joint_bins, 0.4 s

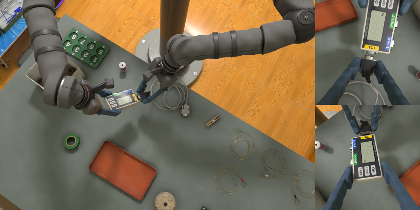R joints 92 22 -95 53 -98 106 -134, 652 -130 164, -17 31 -94, 76 64 8, 59. L joints 89 28 -102 105 -136 57 -156, 583 -28 110, 43 -42 -80, -76 -64 -7, 31. Camera 826 69 989, -24 -5 -97, -19 98 0

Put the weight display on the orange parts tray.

128 128 128 128 128 128 128 101 131 121 129 120 135 131 124 44
